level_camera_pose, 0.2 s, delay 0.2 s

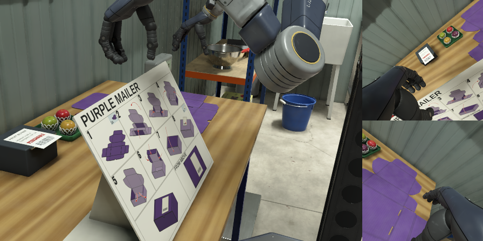R 49 284 1341, 0 100 0, -93 0 37, 96, tips 15 -12 123, 21 106 124, 4 106 125, -13 107 122, -28 104 102. L -81 176 756, 20 98 -7, 93 -21 -30, 47, tips 15 -16 124, 21 -78 126, 4 -78 125, -12 -78 122, -28 -81 109. Base. Camera 1280, 2 38 92, 100 -6 0
R512571585500600500407500537096t500500500i500500500m500500500r500500500l500500500 L480544439520598493593479470047t500500500i500500500m500500500r500500500l500500500 B500500500

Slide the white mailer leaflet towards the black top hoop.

L479544439520598493593479470047 B499500500
